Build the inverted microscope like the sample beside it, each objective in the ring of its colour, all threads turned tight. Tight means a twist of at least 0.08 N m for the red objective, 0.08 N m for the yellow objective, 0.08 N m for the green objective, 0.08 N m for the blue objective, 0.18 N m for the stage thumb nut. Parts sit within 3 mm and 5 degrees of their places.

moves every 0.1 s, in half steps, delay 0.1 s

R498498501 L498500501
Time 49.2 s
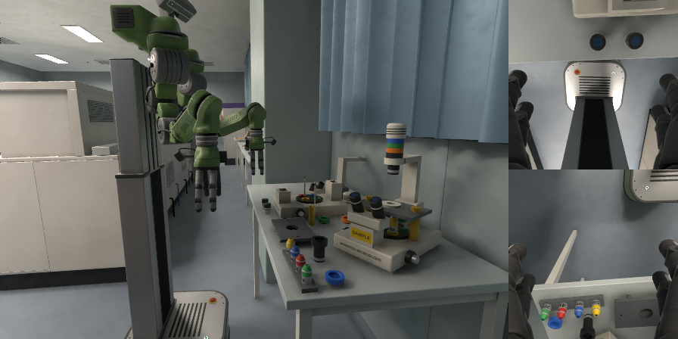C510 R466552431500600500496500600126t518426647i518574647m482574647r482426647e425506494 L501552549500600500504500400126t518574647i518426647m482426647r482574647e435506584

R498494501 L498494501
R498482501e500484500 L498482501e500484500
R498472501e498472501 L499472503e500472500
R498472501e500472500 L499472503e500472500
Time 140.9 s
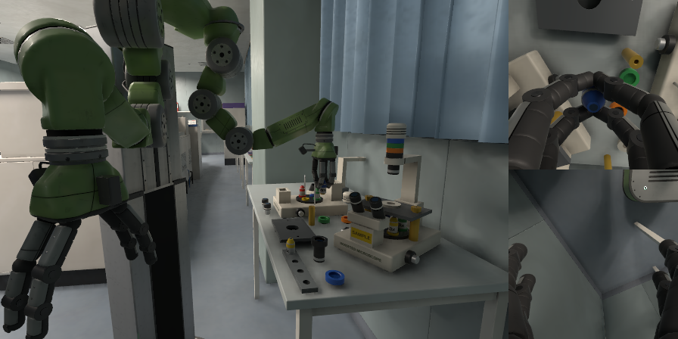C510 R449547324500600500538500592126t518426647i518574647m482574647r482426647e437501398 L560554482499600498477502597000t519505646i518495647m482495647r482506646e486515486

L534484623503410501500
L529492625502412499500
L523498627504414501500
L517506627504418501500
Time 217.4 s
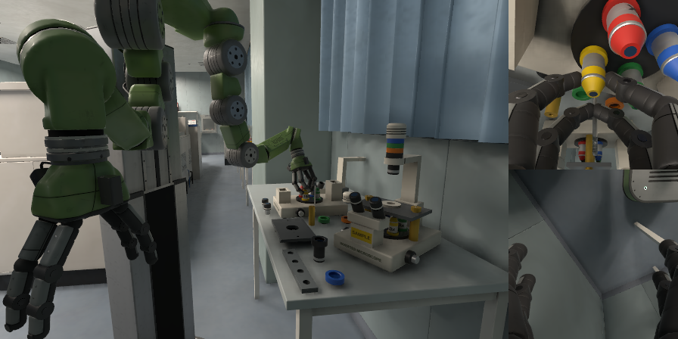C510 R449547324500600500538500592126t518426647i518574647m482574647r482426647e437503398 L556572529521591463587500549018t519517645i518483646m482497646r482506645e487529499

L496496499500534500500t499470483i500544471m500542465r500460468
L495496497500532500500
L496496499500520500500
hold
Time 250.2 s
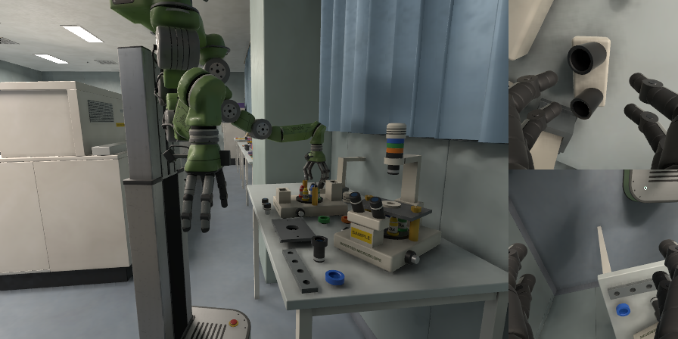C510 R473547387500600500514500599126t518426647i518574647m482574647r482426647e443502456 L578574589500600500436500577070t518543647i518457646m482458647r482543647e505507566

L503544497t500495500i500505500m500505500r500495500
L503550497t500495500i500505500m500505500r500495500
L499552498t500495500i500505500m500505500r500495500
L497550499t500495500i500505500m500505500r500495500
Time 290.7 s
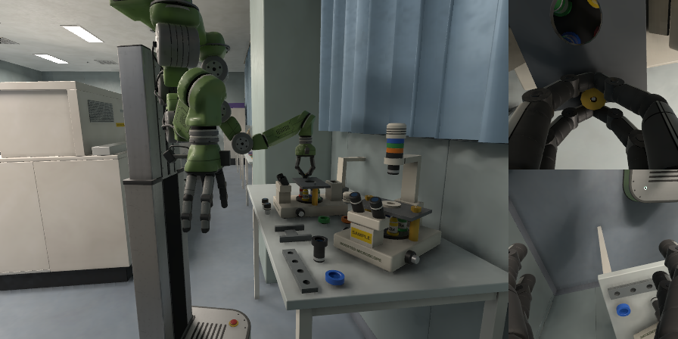C510 R473548387500600500514500599126t518426647i518574647m482574647r482426647e443502456 L558562557500600500403500523000t519505645i518497645m482495645r482505646e484522553

L499498503500618500500t500487493
L499498503500620500500
L499498503500618500500
L498498501500618500500i500522487
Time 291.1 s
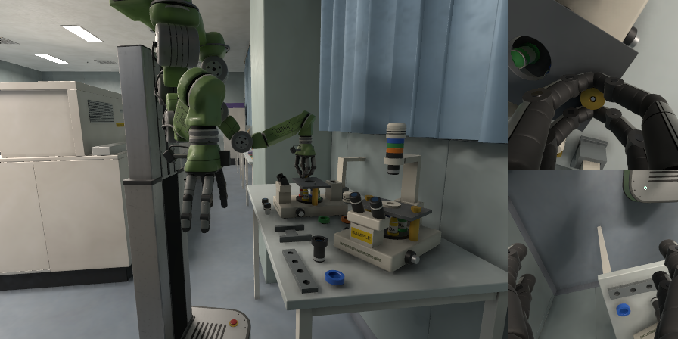C510 R473547387500600500514500599126t518426647i518574647m482574647r482426647e443502456 L558562557500600500445500583000t519504645i518496646m482496644r482503646e484521553

L498498501499618498500
L498498501499618498500
L498498501500618500500
L498498501502620499500
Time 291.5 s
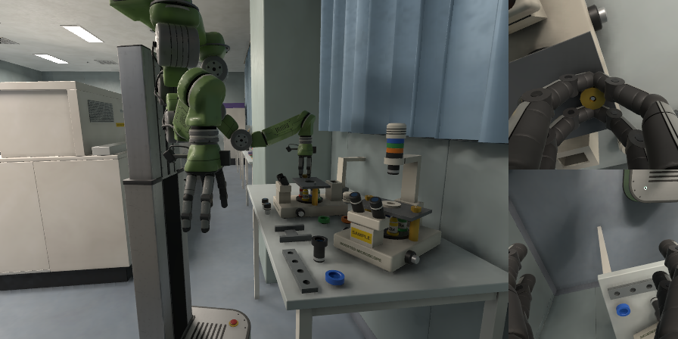C510 R473547387500600500514500599126t518426647i518574647m482574647r482426647e443502456 L558562557500600499537501593000t519505645i518495646m482497644r482504646e484519553

L498498501501620497500
L496498501499618498500
L496498501500618500500
L498500501500618500500r500476486
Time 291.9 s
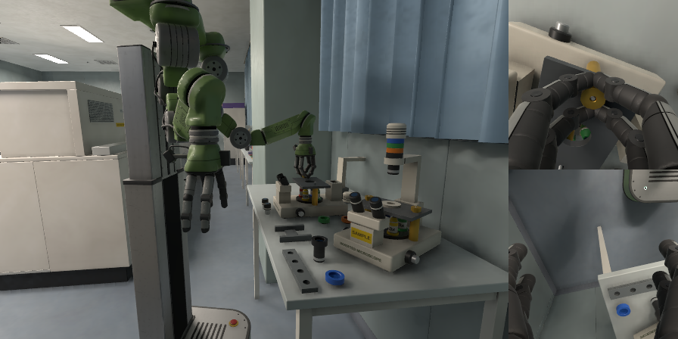C510 R473548387500600500514500599126t518426647i518574647m482574647r482426647e443502456 L558562557500600500595500533000t519505645i518495646m482497644r482505647e483516553

L498500501500618500500
L496498501500618500500
L496498501499620498500
L496500501499618498500m500519490
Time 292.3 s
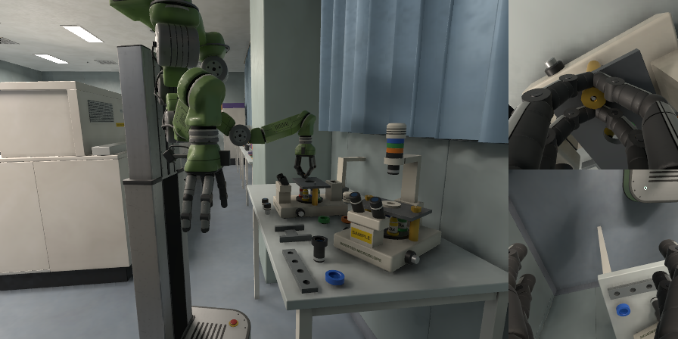C510 R473547387500600500514500599126t518426647i518574647m482574647r482426647e443502456 L558561557500600500591500459000t519505645i518495646m482497644r482505647e482513553

L498500501500618500500
L498498501500618500500
L498498501500618500500
L498498501499610498500
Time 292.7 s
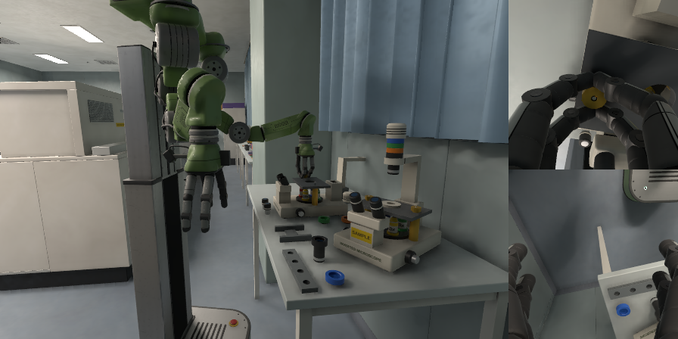C510 R473547387500600500514500599126t518426647i518574647m482574647r482426647e443502456 L558562557500600500528500404000t519505645i518495646m482497644r482506647e482510553

L498498501499572498500
L496498501500528500500
hold
hold
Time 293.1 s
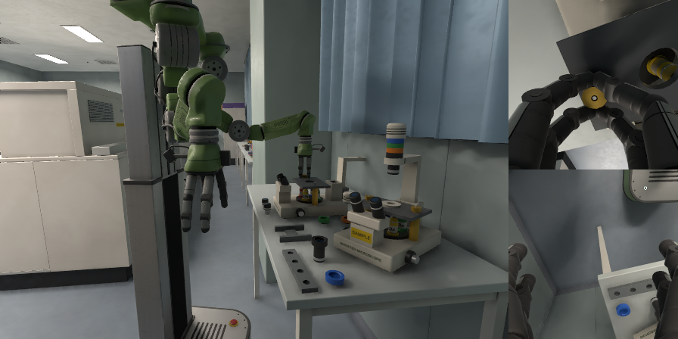C510 R473547387500600500514500599126t518426647i518574647m482574647r482426647e443502456 L558562557500600500475500403000t519505645i518495646m482497644r482506647e481509553

L497488499i500523487m500519490
L497480499500492500500t499491495i500516491m500512494r500482489
L498482501500452500500t499501499i500502497m500499499r500496495
L498490501500406500500t500508501i500492500m500490502r500507499
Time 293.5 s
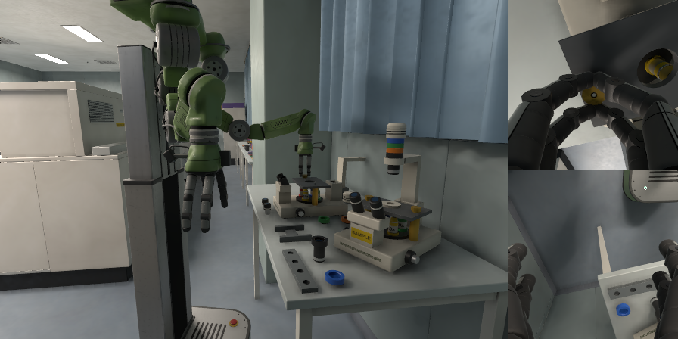C510 R473547387500600500514500599126t518426647i518574647m482574647r482426647e443502456 L558559557500600500481500402000t519506645i518495646m482497644r482507647e481508553

L498498501500384500500t500508502i500491501m500489503r500507500
L498500501500380500500m500492502
L500500500500380500500
L498500501500380500500t500501500
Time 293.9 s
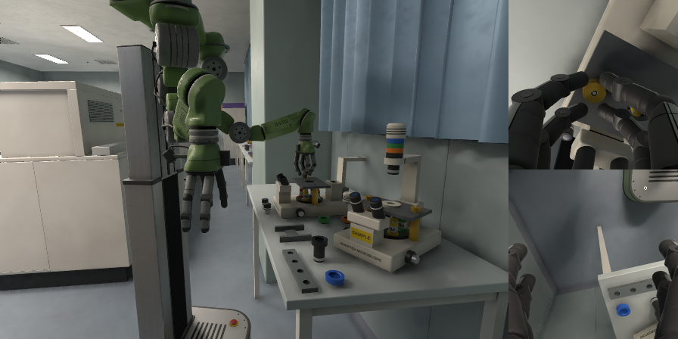C510 R473547387500600500514500599126t518426647i518574647m482574647r482426647e443502456 L558559557500600500550500414010t519514647i518488646m482487646r482513647e482510553

L498498501500380500500r500501500
L498498501500380500500
L498498501500380500500
L498500501500380500500
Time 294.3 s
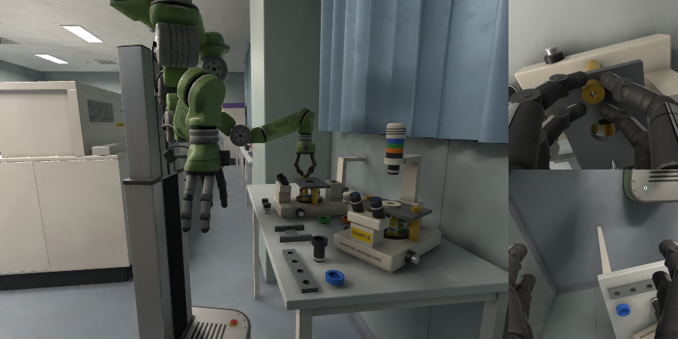C510 R473547387500600500514500599126t518426647i518574647m482574647r482426647e443502456 L558559557500600500599500484012t519514647i518486647m482486646r482514647e483514553

L498500501500378500500
L498500501498380501500
L498498501500380500500
L498498501500380500500
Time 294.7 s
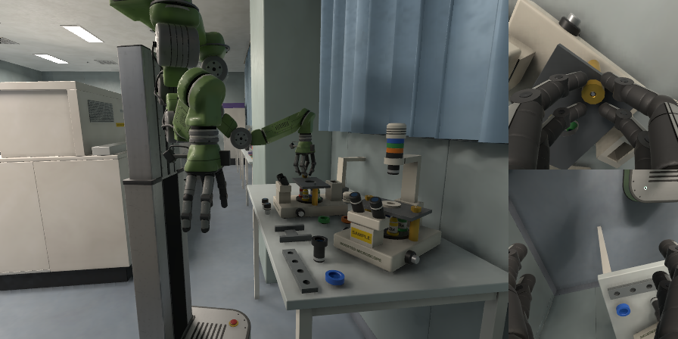C510 R473547387500600500514500599126t518426647i518574647m482574647r482426647e443502456 L558559557500600500568500573012t519514647i518486647m482486646r482514647e483517553

L497498499500380500500
L498498501498380501500
L498500501498380501500
L498500501500380500500
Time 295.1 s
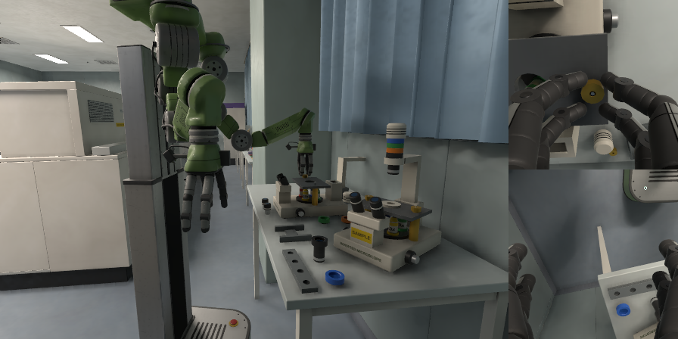C510 R473547387500600500514500599126t518426647i518574647m482574647r482426647e443502456 L558559557500600500488500599012t519514647i518486647m482486646r482514647e484519553

L498500501500378500500
L498498501500380500500
L498498501498380501500
L498498501498380501500
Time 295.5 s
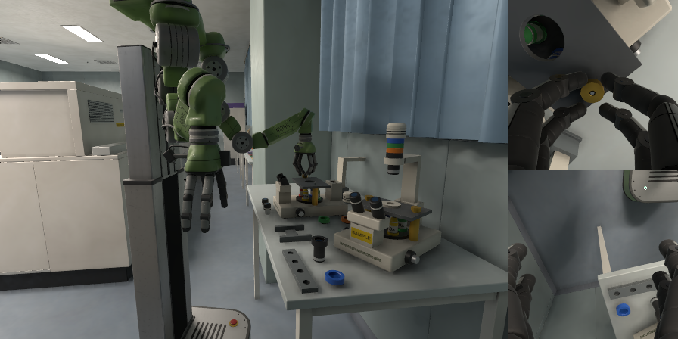C510 R473547387500600500514500599126t518426647i518574647m482574647r482426647e443502456 L558559557500600500416500554012t519514647i518486647m482486646r482514647e485521553

L498500501500380500500
L498498501500380500500
L498498501500380500500
L498500501500388500500
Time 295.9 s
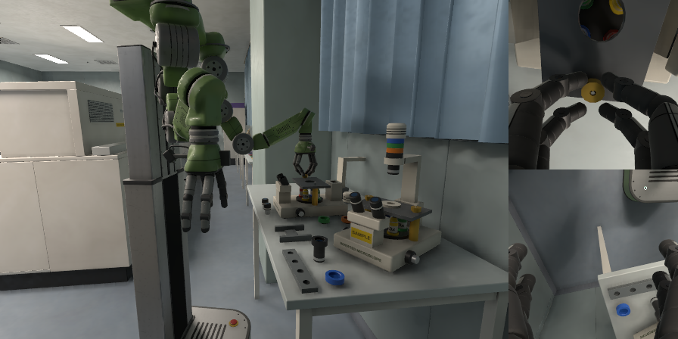C510 R473547387500600500514500599126t518426647i518574647m482574647r482426647e443502456 L558559557500600500402500480012t519514647i518486647m482486646r482514647e485523553

L498500501500428500500
L498498501500472500500
hold
hold
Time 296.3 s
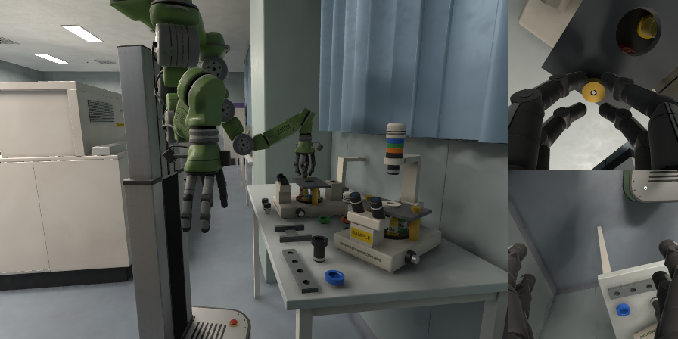C510 R473547387500600500514500599126t518426647i518574647m482574647r482426647e443502456 L558559557500600500426500432012t519514647i518486647m482486646r482514647e486524553

L498504501t500497500i500503500m500502500r500497500
L498508501t500495500i500505500m500505500r500495500
L498510501t500495500i500505500r500495500
L498510501t500495500i500505500m500505500r500494500
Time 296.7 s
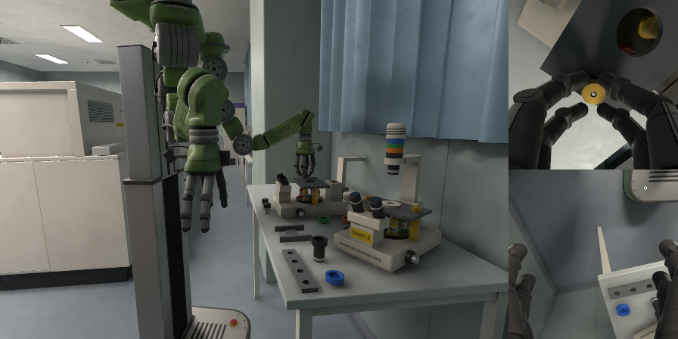C510 R473547387500600500514500599126t518426647i518574647m482574647r482426647e443502456 L558560557500600500426500433006t519511647i518489647m482488647r482511647e486524553

L498508501500510500500t500495500i500505500m500505500r500494500
L498504501500528500500t500495500i500505500m500505500
L496500501500564500500t500498499i500502499m500502499r500498499
L497500503499598498500t500493497i500511495m500509496r500490495
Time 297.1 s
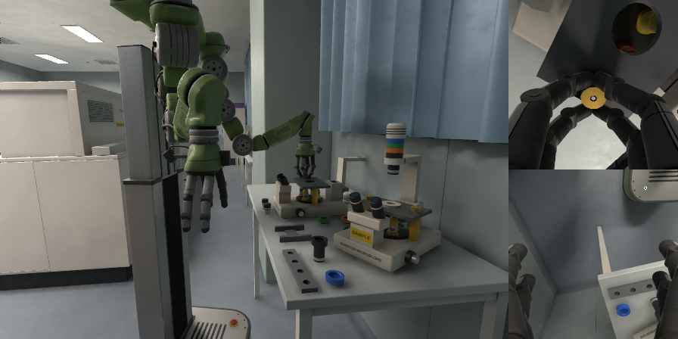C510 R473547387500600500514500599126t518426647i518574647m482574647r482426647e443502456 L558562557500600500420500440000t519507647i518493647m482492647r482507647e485524553

L499500503500614500500t500489495i500517492m500515493r500484492
L499498503500618500500t500487494i500521490m500518491r500481490
L498498501500618500500t500486493i500522488m500519490r500479489
L498498501500618500500t499485492i500524487m500521489r500477488
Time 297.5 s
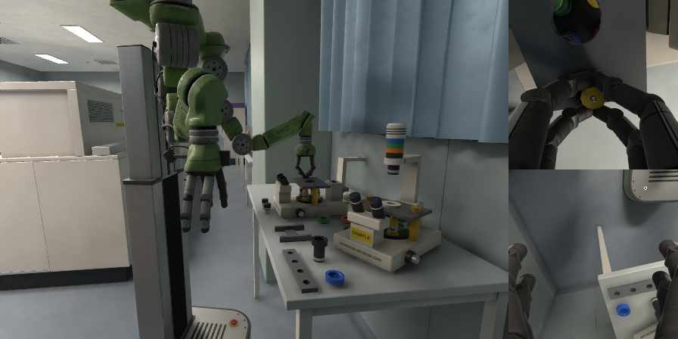C510 R473548387500600500514500599126t518426647i518574647m482574647r482426647e443502456 L558562557500600500403500523000t519504646i518493647m482494646r482505646e485524553

L498498501500618500500t499484491i500527485m500523487r500475486
L499498503500620500500
L498498501499620498500t500484491
L498498501499618498500
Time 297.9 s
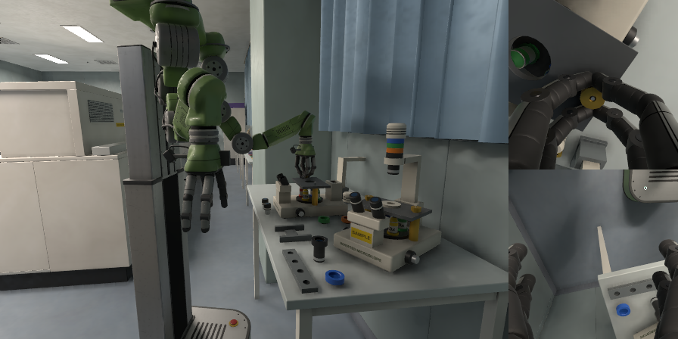C510 R473547387500600500514500599126t518426647i518574647m482574647r482426647e443502456 L558562557500600500445500583000t519504646i518493647m482495646r482505646e485522553

L498498501500618500500
L498498501500618500500
L498498501502618499500
L498498501501618497500
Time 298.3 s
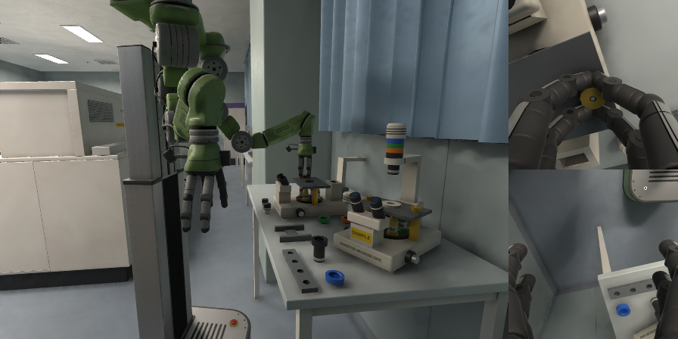C510 R473547387500600500514500599126t518426647i518574647m482574647r482426647e443502456 L558562557500600500537501593000t519504646i518493647m482495646r482505646e484521553

L497498499500620500500
L496498501500618500500
L496498501500618500500i500526485
L496498501499618498500
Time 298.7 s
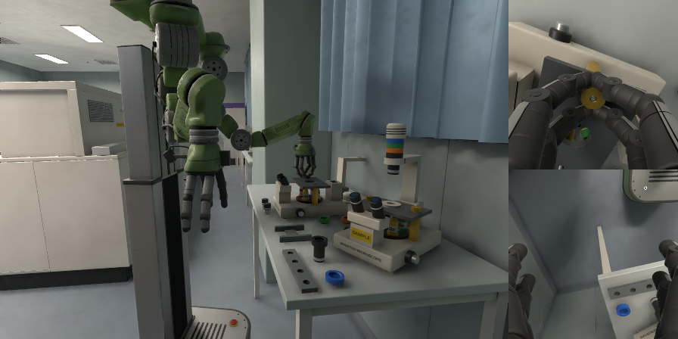C510 R473547387500600500514500599126t518426647i518574647m482574647r482426647e443502456 L558562557500600500595500533000t519504646i518494647m482495646r482505646e483519553

L498498501499618498500
L496498501500618500500
L496498501500618500500
L498498501500618500500
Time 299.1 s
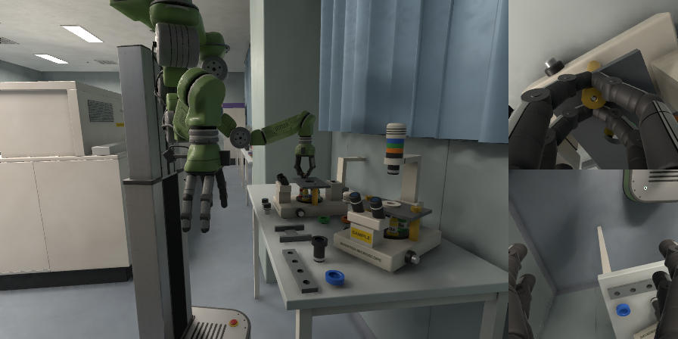C510 R473547387500600500514500599126t518426647i518574647m482574647r482426647e443502456 L557562557500600500586500449000t519504646i518494647m482495646r482505646e483516553

L498498501499618498500
L497498499499618498500
L498498501500620500500
L497498499500612500500
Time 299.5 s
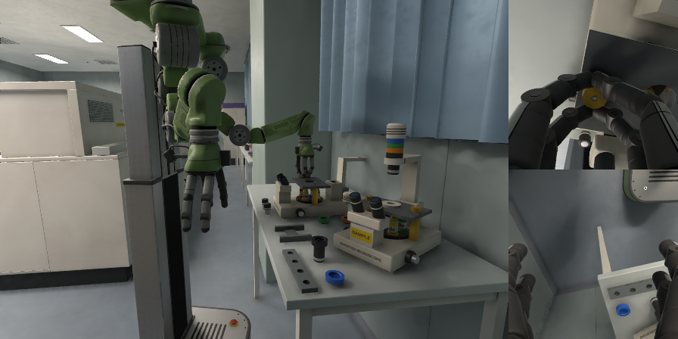C510 R473547387500600500514500599126t518426647i518574647m482574647r482426647e443502456 L558562557500600500518500402000t519504646i518494647m482495646r482505646e482513553

L496498499499570498500
L496500499499526498500
hold
L496498499500500500500
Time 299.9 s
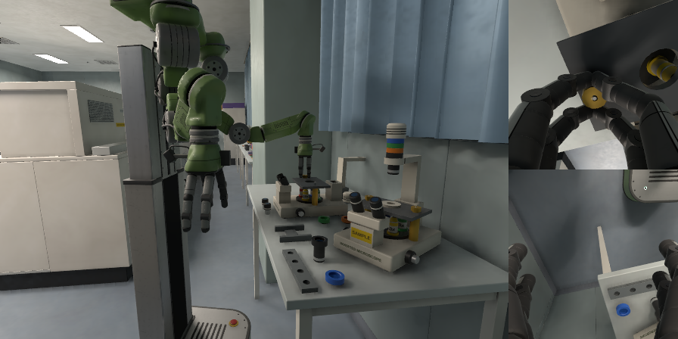C510 R473547387500600500514500599126t518426647i518574647m482574647r482426647e443502456 L558562557500600500476500403000t519503646i518494647m482496645r482503646e481511553

hold
hold
L497488499m500521488
L497480499500490500500t499491494i500518490m500514492r500485491
L497482499500450500500t499502498i500504496m500501498r500499497
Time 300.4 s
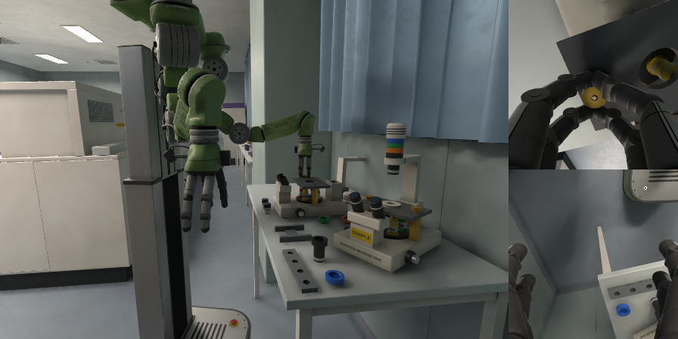C510 R473547387500600500514500599126t518426647i518574647m482574647r482426647e443502456 L558561557500600500475500403000t519504646i518494647m482496645r482503646e482511553

L498492501500406500500t499509500i500493499m500492501r500509500
L498498501500384500500t500509501i500491501m500491502r500509501
L501498502500380500500
L498500501500380500500i500496501m500496501
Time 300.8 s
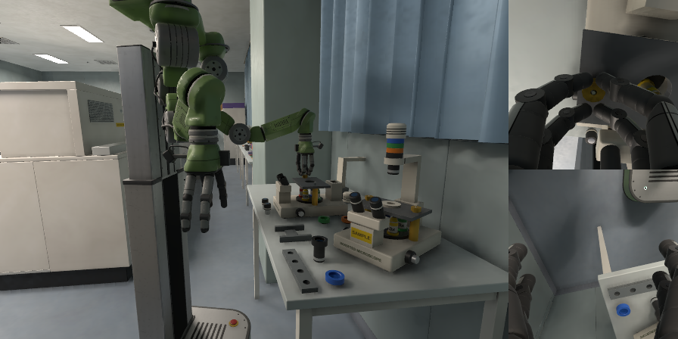C510 R473547387500600500514500599126t518426647i518574647m482574647r482426647e443502456 L558559557500600500520500402002t518510645i518492645m482492645r482508646e482512553

L498500501500380500500r500502500
L498500501498380501500
L498498501500380500500
L496498501500378500500
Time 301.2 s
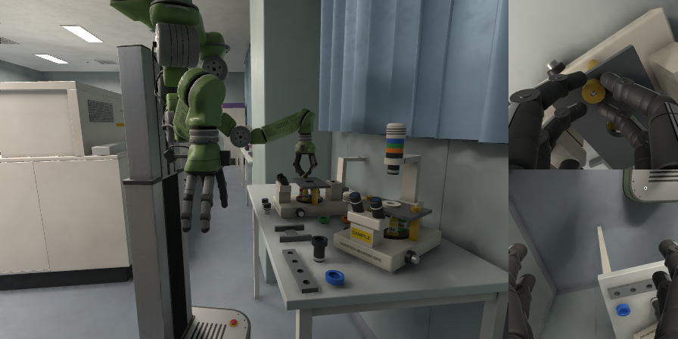C510 R473547387500600500514500599126t518426647i518574647m482574647r482426647e443502456 L558559557500600500593499462013t519514647i518486647m482486647r482514647e483515553

L498498501500378500500
L500500500498380501500
L500500500498382501500
L498498501500380500500
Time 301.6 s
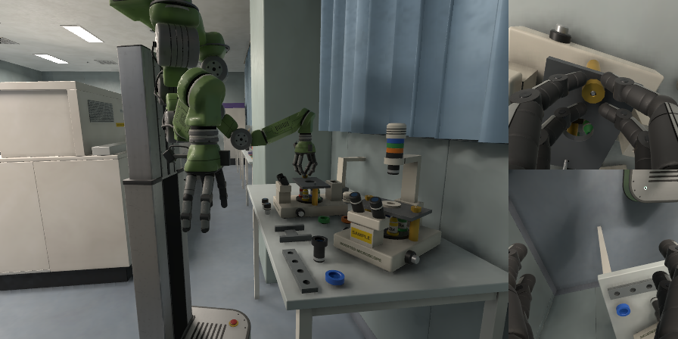C510 R473547387500600500514500599126t518426647i518574647m482574647r482426647e443502456 L558559557500600500588500548013t519514647i518486647m482486647r482514647e484518553

L496498501501380502500
L498498501500380500500
L498500501500380500500
L498500501500380500500
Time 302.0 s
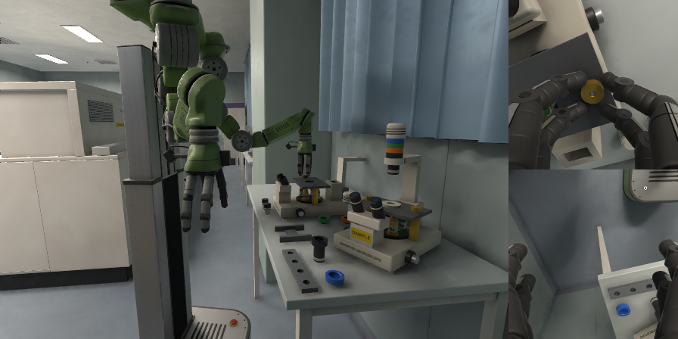C510 R473547387500600500514500599126t518426647i518574647m482574647r482426647e443502456 L558559557500600500531500595013t519514647i518486647m482486647r482514647e484520553

L498498501498380501500
L498498501498380501500
L498498501500380500500
L498500501500380500500
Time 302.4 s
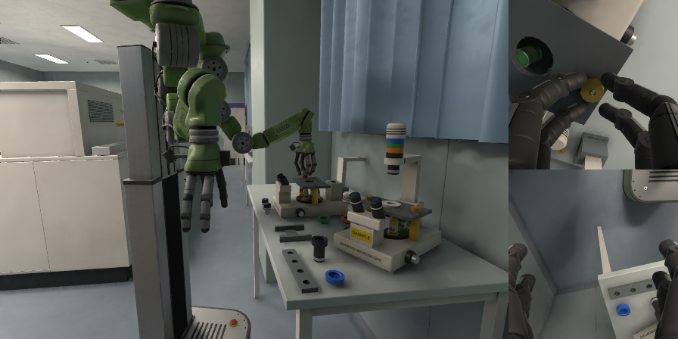C510 R473547387500600500514500599126t518426647i518574647m482574647r482426647e443502456 L558559557500600500446500584013t519514647i518486647m482486647r482514647e485522553

L498500501500380500500
L498498501500380500500
L498498501500380500500
L498500501500380500500
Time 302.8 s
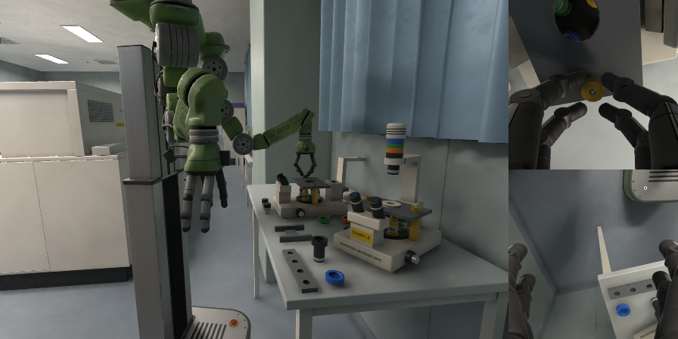C510 R473547387500600500514500599126t518426647i518574647m482574647r482426647e443502456 L558559557500600500400500502013t519514647i518486647m482486647r482514647e486523553

L498498501500388500500
L498498501500428500500
L498498501500472500500
hold
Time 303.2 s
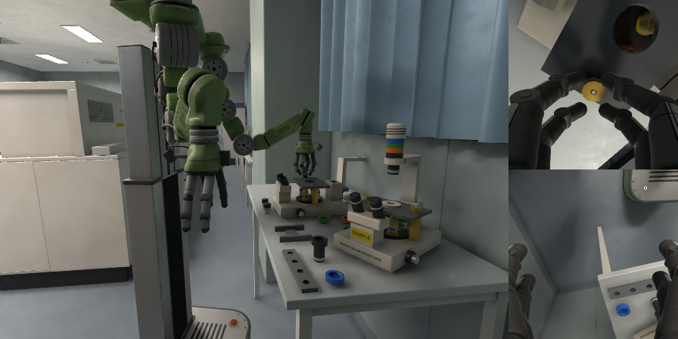C510 R473547387500600500514500599126t518426647i518574647m482574647r482426647e443502456 L558559557500600500423500437013t519514647i518486647m482486647r482514647e486524553

hold
L498504501t500497500i500503500m500504500r500497500
L498510501t500495500i500505500m500506500r500495500
L498510501499500498500t500495500i500505500r500495500
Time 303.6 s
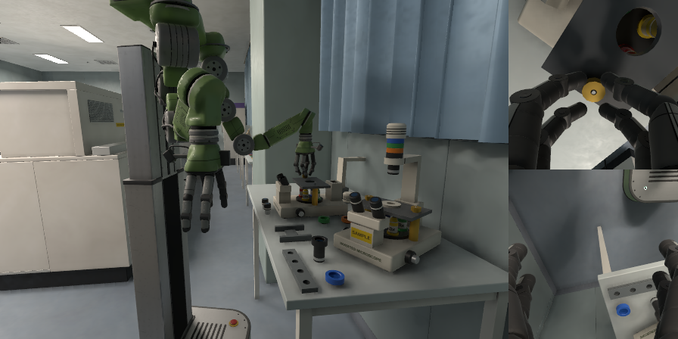C510 R473547387500600500514500599126t518426647i518574647m482574647r482426647e443502456 L558559557500600500426500433013t519514647i518486647m482486647r482514647e486524553

L498510501499502498500t500495500i500505500m500506500r500495500
L498506501500512500500t500495500i500506500m500506500r500495500
L496504501500528500500t500501500r500495500
L496500501500562500500t500496498i500507497m500507496r500493497
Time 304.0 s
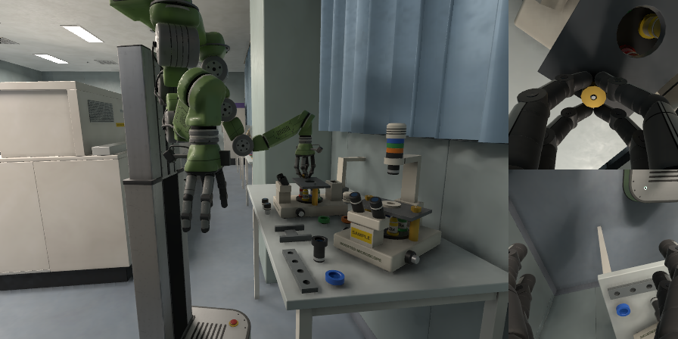C510 R473547387500600500514500599126t518426647i518574647m482574647r482426647e443502456 L558561557500600500424500435001t519508647i518491647m482493647r482508647e485525553

L499500503500596500500t500492495i500512493m500513492r500488493
L499500503500614500500t500488495i500516492m500517491r500484492
L498500501500618500500t500488495i500517491m500518491r500482491
L496498501500618500500t500487494i500519490m500520490r500480490
